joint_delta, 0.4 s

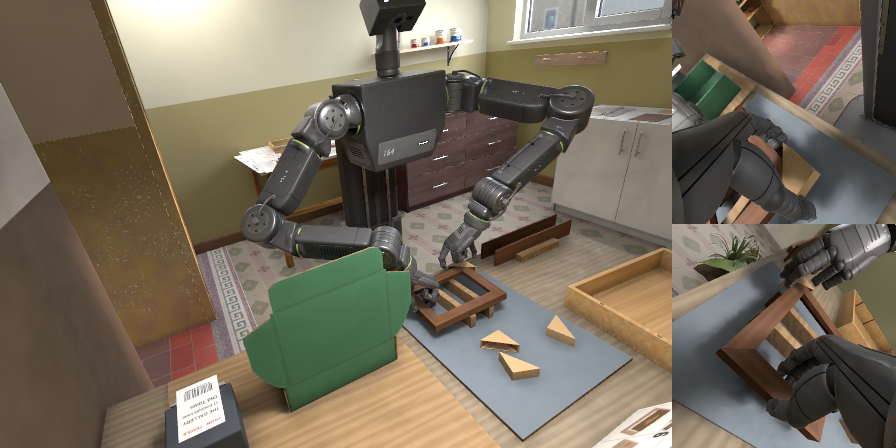R joints 10 50 -40 117 -120 60 134, 367 -164 872, 13 -11 -99, 10 99 -10, 18, tips 12 24 104, 20 54 105, 5 55 105, -9 36 47, -18 35 43. L joints 83 26 -122 114 83 -37 -22, 307 18 900, -3 20 -98, 32 93 18, 71, tips 13 3 105, 20 -81 105, 5 -82 105, -8 -34 55, -18 -33 50. Torso joints 832. Base. Camera 909 -593 1442, -83 36 -43, 46 88 -13

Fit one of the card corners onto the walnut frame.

R500500500500502500499485t502523491i499488496m500489496r500500500l501499501 L488542520533405515700501t500500500i500499500m500500500r500500500l500500499 B500500500
